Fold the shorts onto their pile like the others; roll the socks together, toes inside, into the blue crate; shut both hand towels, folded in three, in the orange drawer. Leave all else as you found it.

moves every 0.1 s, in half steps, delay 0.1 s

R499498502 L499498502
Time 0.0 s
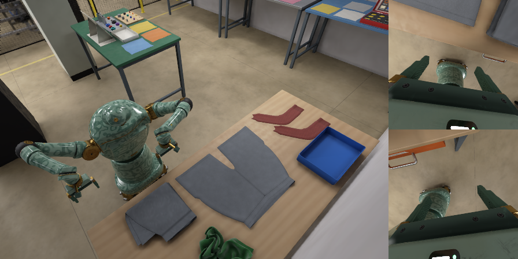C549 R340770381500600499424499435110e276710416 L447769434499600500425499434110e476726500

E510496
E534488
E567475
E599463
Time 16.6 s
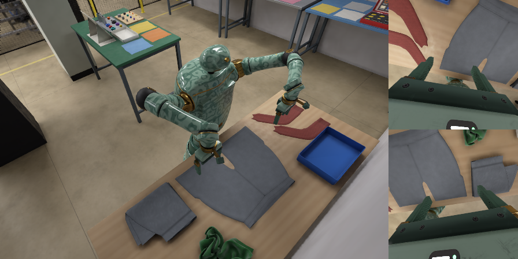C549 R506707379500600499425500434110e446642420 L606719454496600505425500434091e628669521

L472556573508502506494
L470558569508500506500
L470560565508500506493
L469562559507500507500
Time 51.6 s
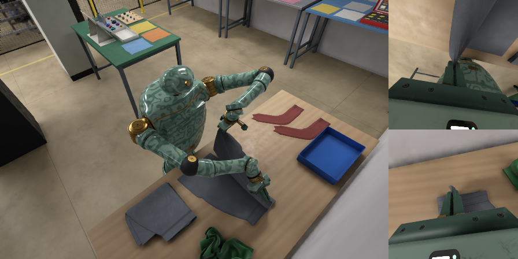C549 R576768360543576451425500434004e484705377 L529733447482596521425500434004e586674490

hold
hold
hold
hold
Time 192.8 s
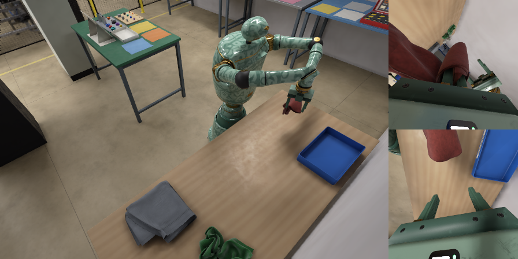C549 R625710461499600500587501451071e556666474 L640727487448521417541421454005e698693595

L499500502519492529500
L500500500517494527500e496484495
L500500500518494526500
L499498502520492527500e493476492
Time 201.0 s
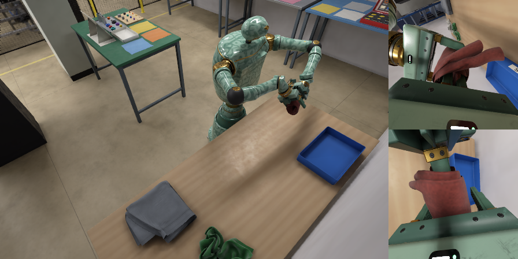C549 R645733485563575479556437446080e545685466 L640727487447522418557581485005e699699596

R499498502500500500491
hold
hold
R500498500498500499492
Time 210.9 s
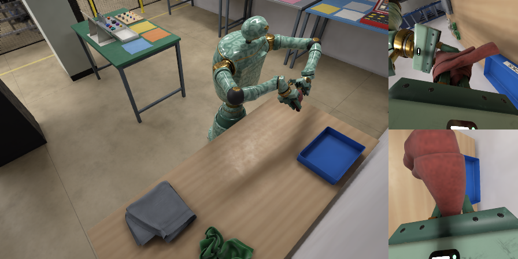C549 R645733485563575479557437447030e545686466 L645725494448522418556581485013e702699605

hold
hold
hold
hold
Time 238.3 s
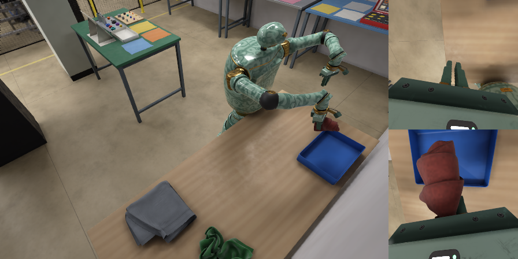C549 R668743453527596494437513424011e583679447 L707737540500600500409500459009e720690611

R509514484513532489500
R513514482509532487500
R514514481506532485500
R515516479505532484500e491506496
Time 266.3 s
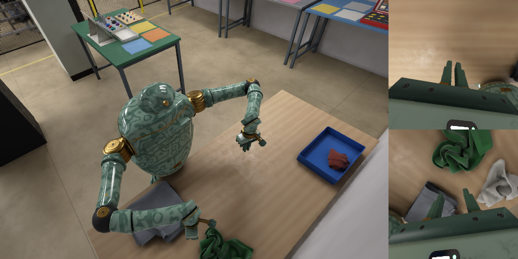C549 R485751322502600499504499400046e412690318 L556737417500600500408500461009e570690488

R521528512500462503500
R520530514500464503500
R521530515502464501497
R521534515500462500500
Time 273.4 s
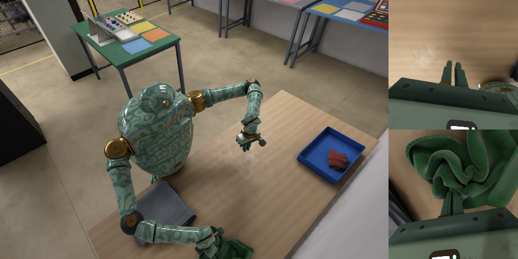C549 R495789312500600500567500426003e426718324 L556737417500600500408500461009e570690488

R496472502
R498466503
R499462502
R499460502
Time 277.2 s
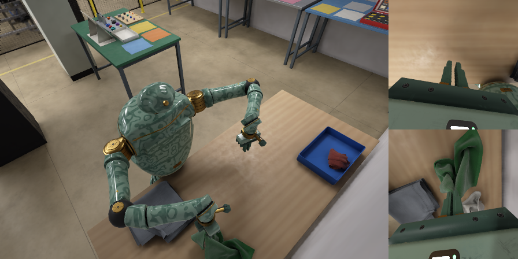C549 R501738320505600494550492413003e426687322 L556737417500600500408500460009e570690488

R519436518497522493500
R518438523497524490500
R518438527495528489500
R520438531495530489500
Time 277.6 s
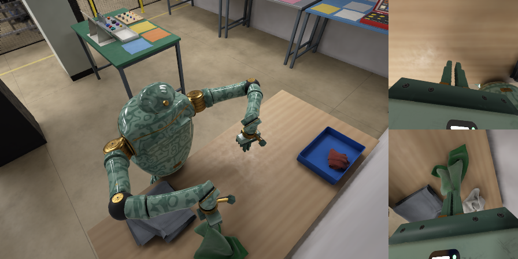C549 R505724324509599491535488407003e428677325 L556737417500600500408500461009e570690488

R518440533498528489500
R515442535498528489500
R512442535498528489500
R510442534497528490500
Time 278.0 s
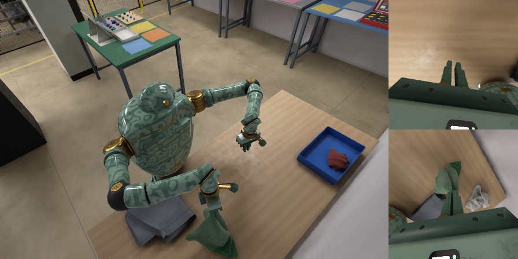C549 R508712331514598486514484402002e430668329 L556737417500600500408500461009e570690488

R507444532495528489500
R505444528496530488500
R503444524498528489500
R501444520498528486500
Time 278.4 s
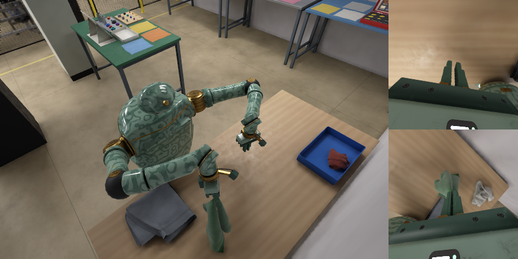C549 R510700338518596480492481402002e430658335 L556737417500600500408500461009e570690488

R497446518497526483500
R496446517497526483500
R495446514497526483500
R495446514497524483500
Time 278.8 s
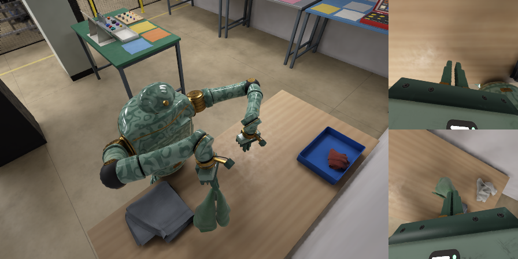C549 R510688342524594474471481406002e428649340 L556737417500600500408500461009e570690488

R495448514497524483500
R494454513498522486500
R493460510498520486500
R495468507498516489500
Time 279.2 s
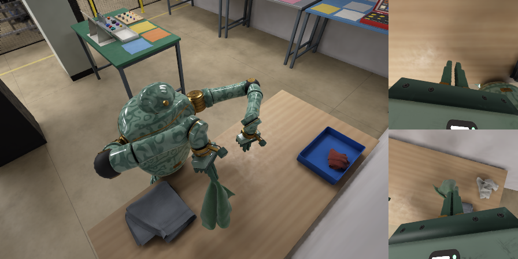C549 R509677345529590468454484413002e424643345 L556737417500600500408500461009e570690488

R496478502497510493500
R497488500500506497500
hold
hold
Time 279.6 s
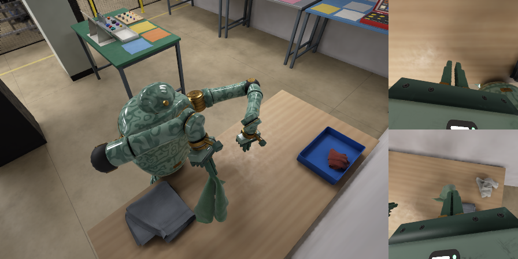C549 R508672346532588464446486417002e423640348 L556737417500600500408500461009e570690488

hold
hold
hold
hold
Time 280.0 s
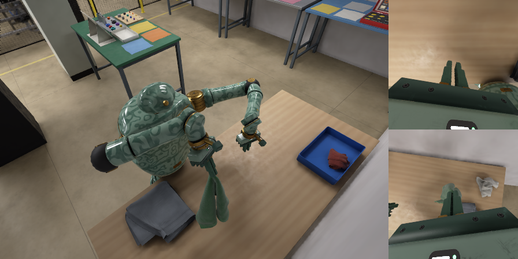C549 R508672347531588464445486417002e423639348 L556737417500600500408500461009e570690488

B499503500
B498509500
B496517500
B494524500
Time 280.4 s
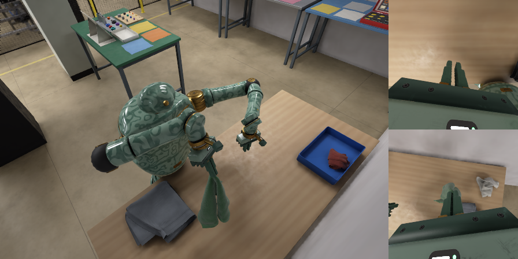C549 R508673347532588464445486417002e424639349 L556737418500600500408500461009e571690489

B493529499
B492534499
B491539499
B490542500
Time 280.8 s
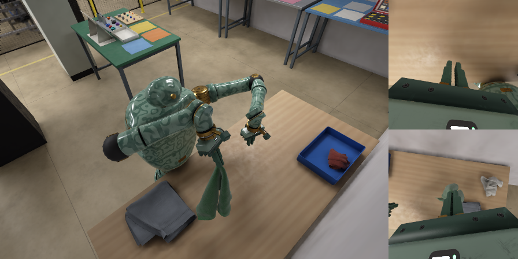C549 R516672357531588464445486417002e431639359 L564737428500600500408500461009e579690499

B489545500
B488547499
B488548499
B489548499
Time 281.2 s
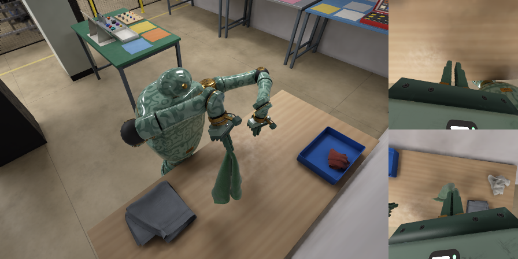C549 R527672373531588464445486417002e442640375 L576737444500600500408500461009e590690515

B489546499
B490544499
B490541500
B491537500
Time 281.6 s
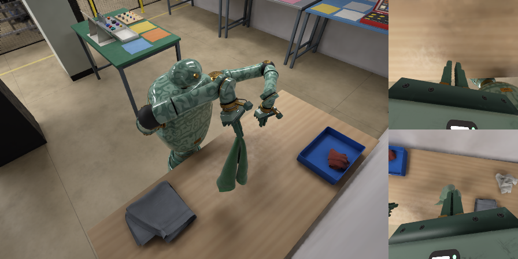C549 R539673390531588464445486418002e454640392 L588737460500600500408500461009e602690531

B492532500
B494526499
R497500498 B496520499
B497513500
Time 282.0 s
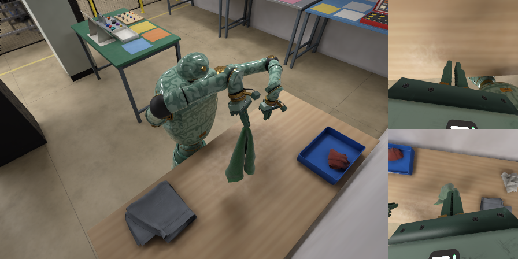C549 R548672402531588464445486418002e463639404 L596737472500600500408500461009e611690543

B498506500
hold
hold
hold
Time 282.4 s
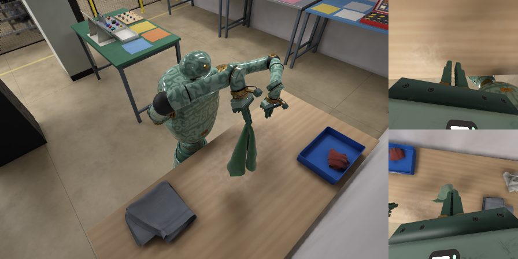C549 R550672405531588464445486418002e465639407 L598737475500600500408500461009e613690546

hold
hold
hold
hold
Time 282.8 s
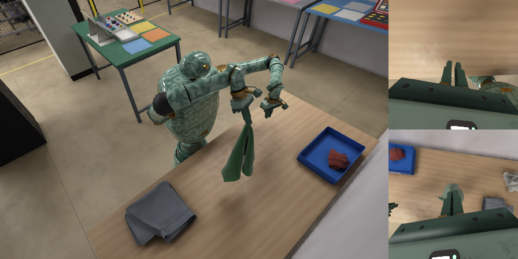C549 R550673405531588464445486418002e465640407 L598737475500600500408500461009e613690545

hold
hold
hold
hold
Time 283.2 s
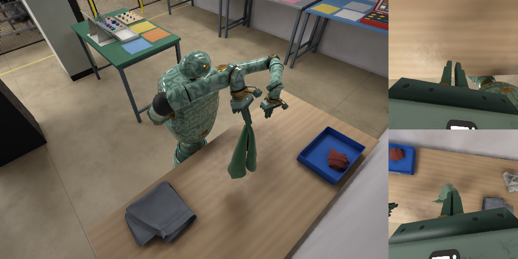C549 R550673405531588464445486418002e464640407 L598737475500600500408500461009e613690545

hold
E501497
E506479
E513452
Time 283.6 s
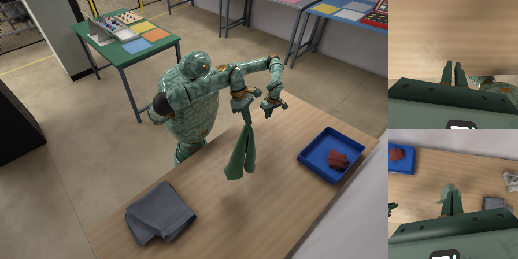C549 R550673405531588464445486418002e464640407 L598737475500600500408500461009e613690545

E520429
E521425
E516444
hold
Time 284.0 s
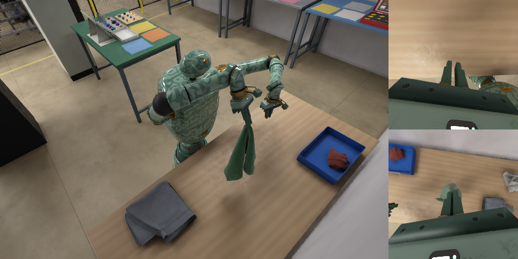C549 R550673405531588464445486418002e464640407 L598737475500600500408500461009e613690545

hold
hold
hold
hold
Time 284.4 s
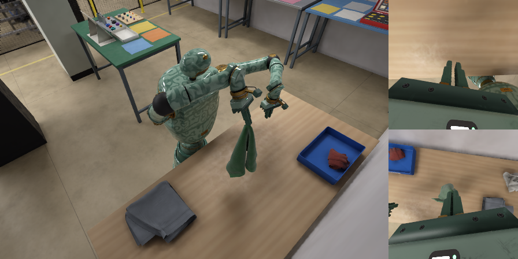C549 R550673405531588464445486418002e464640407 L598737475500600500408500461009e613690545

hold
hold
hold
hold
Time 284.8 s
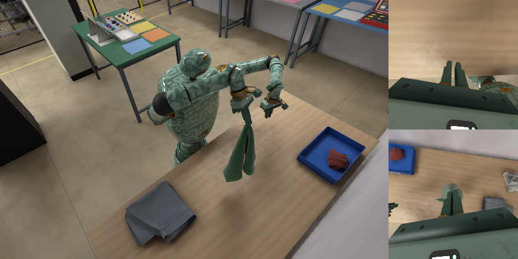C549 R550673405531588464445486418002e464640407 L598737475500600500408500461009e613690545

hold
hold
hold
hold
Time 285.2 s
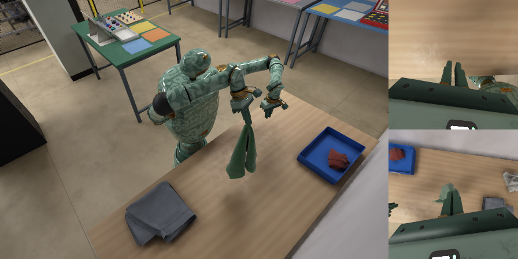C549 R550673405531588464445486418002e464640407 L598737475500600500408500461009e613690545

hold
hold
hold
hold
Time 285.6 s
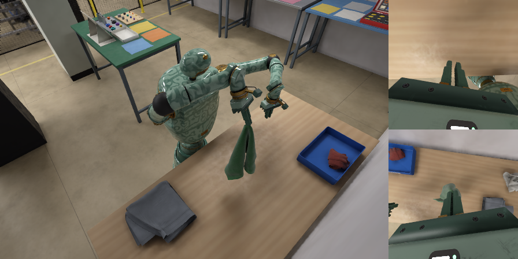C549 R550673405531588464445486418002e464640407 L598737475500600500408500461009e613690545

hold
hold
hold
hold
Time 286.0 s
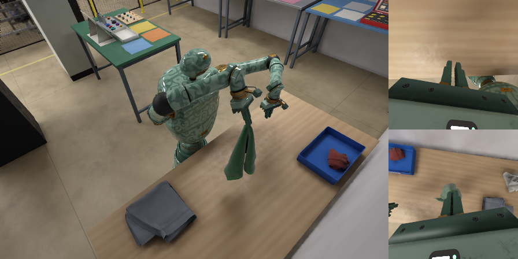C549 R550673405531588464445486418002e464640407 L598737475500600500408500461009e613690545

hold
hold
hold
hold
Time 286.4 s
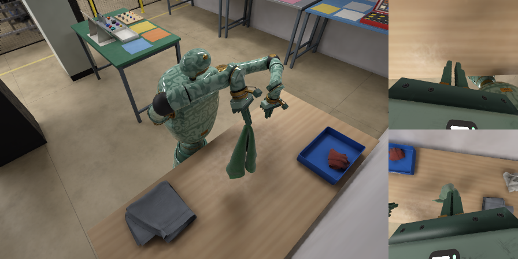C549 R550673405531588464445486418002e464640407 L598737475500600500408500461009e613690545

hold
hold
hold
hold
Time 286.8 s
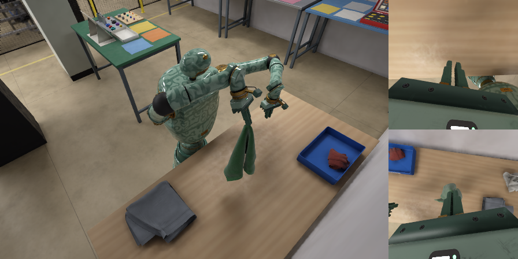C549 R550673405531588464445486418002e464640407 L598737475500600500408500461009e613690545

hold
hold
hold
hold
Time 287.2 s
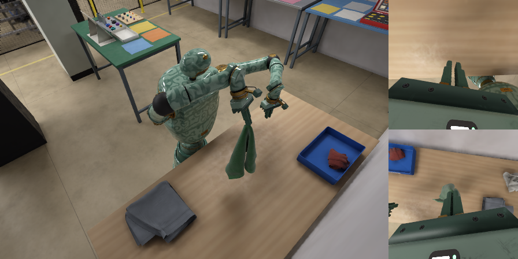C549 R550673405531588464445486418002e464640407 L598737475500600500408500461009e613690545

hold
hold
hold
hold
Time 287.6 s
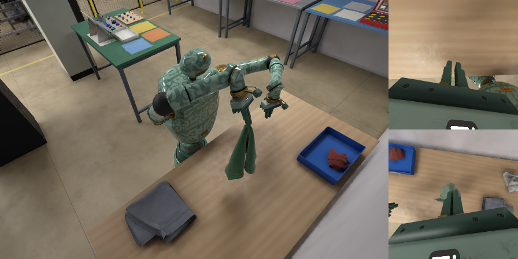C549 R550673405531588464445486418002e464640407 L598737475500600500408500461009e613690545

hold
hold
hold
hold
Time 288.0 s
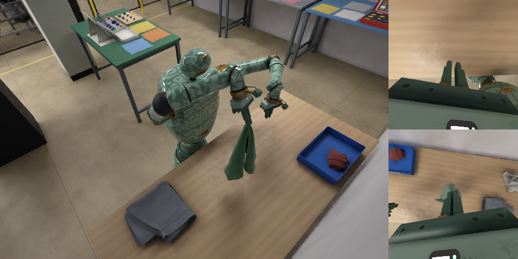C549 R550673405531588464445486418002e464640407 L598737475500600500408500461009e613690545

hold
hold
hold
hold
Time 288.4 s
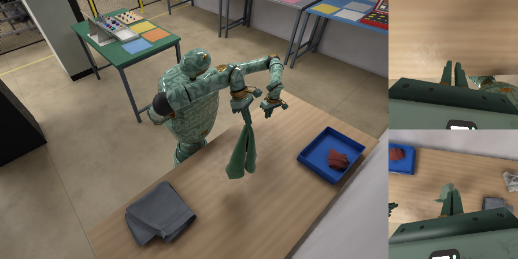C549 R550673405531588464445486418002e464640407 L598737475500600500408500461009e613690545

hold
hold
hold
hold
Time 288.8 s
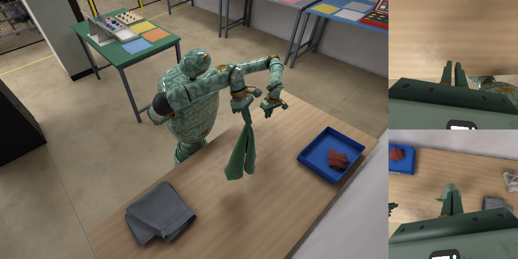C549 R550673405531588464445486418002e464640407 L598737475500600500408500461009e613690545

L498498499496504502505
L500496497493508502506
L501496496490512505500
L499496492485516508505
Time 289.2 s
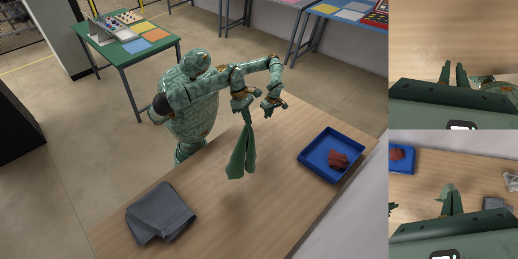C549 R550673405531588464445486418002e464640407 L598737474499600498407498464015e613690546

L498494487481520510500
L496494486479524509505
L495494485478524510500
L493494486478524510505
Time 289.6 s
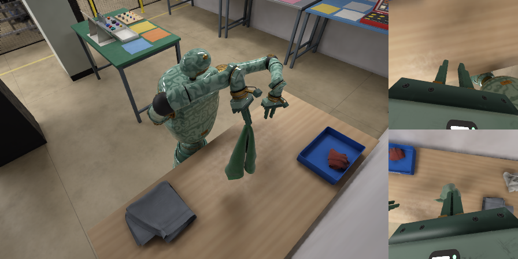C549 R550673405531588464445486418002e464640407 L598736472491599486403489479025e612693551

L492494485478524510500
L492494482480524512505
L490494481480526512500
L489494482478526510506
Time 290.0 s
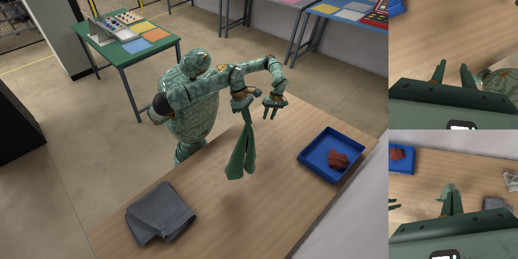C549 R550673405531588464445486418002e464640407 L597735468480594473402479499035e611696555

L487496481478524510500
L487496481478524510505
L487496481478524510500
L487496481478524510504
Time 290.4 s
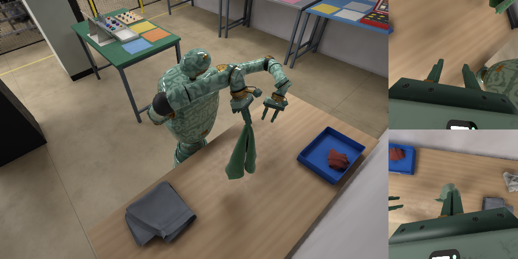C549 R550673405531588464445486418002e464640407 L594734464466587463406473522046e611699556

L486496480478524510500
L484494479478522510500
L484494479475518510500
L481496476471514509504
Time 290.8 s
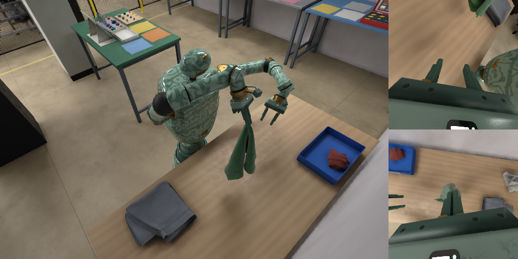C549 R550673405531588464445486418002e464640407 L591733460453577457414471542050e611701555

L479496472468510510500
L476496469468510510500
L473496467468510510500
L470496464468510510503
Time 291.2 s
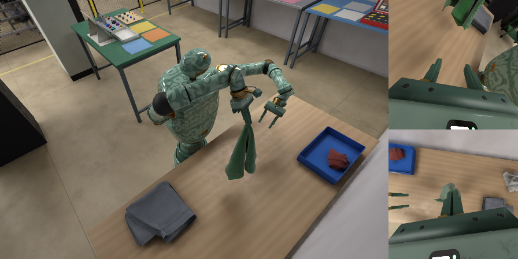C549 R550673405531588464445486418002e464640407 L587733454444562446420476556054e611705555

L469498463468510510500
L467498461467510508500
L463498460467510508500
L463498460469510508500e500530469
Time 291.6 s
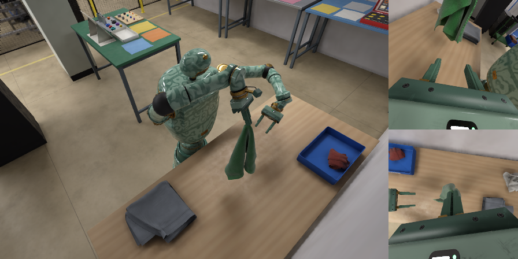C549 R550673405531588464445486418002e464640407 L581732445435544438426486566057e611712552

L466498463472510508500e498534469
L470498467475508508503e493544471
L477498475482506506500e492542475
L485498484487504502500e493532484
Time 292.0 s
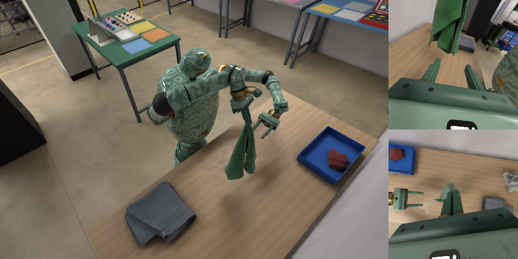C549 R550673405531588464445486418002e464639407 L574732437429527435432497573060e610720545

L491498492493502502500
hold
hold
hold
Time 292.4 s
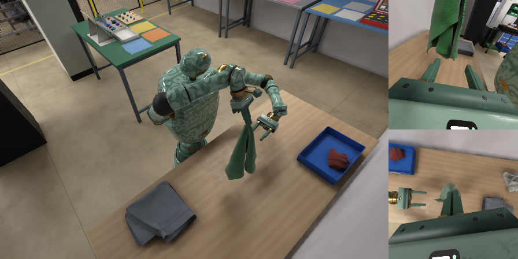C549 R550673405531588464445486418002e464640407 L571732435427522435434500575060e609724543

hold
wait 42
L494500498
L490502494
L484504489
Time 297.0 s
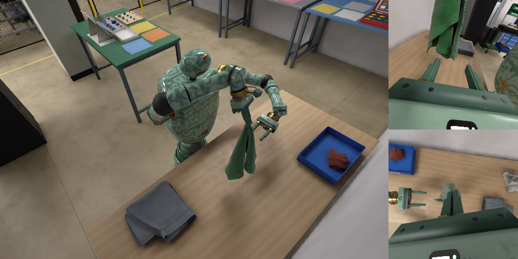C549 R550673405531588464445486418002e464640407 L571732435427522435433500575060e609724543

L479506482498500499497
L474508478
L471508478
L470508477
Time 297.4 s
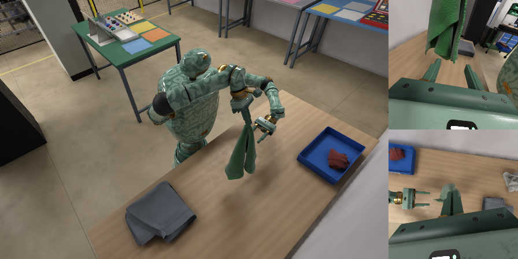C549 R550673405531588464445486418002e464640407 L567734431427522435434500575057e609726539

L470508477
L471506478
L476506482
L483504486
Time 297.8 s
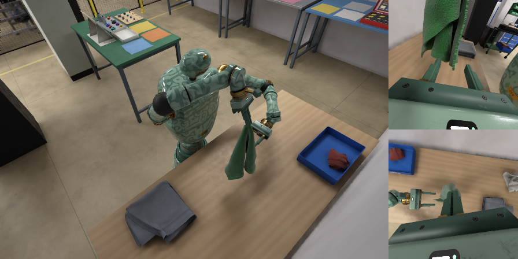C549 R550673405531588464445486418002e465640407 L561735426427522435434500575057e608729534

L488504490
hold
hold
hold
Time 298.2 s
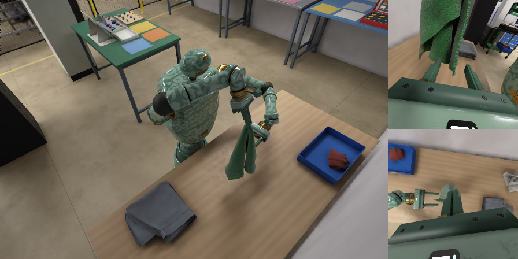C549 R550673405531588464445486418002e465640407 L558736423427522435434500575057e608730531

L499498502
hold
L499498502500500500485
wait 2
L500500500
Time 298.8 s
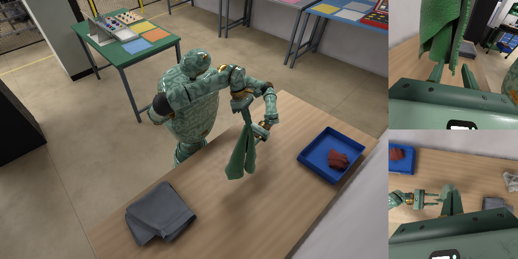C549 R550673405531588464445486418002e464640407 L558736423427522435433500575042e608730531

L500500500500500500486
hold
L499498502500500500486
hold
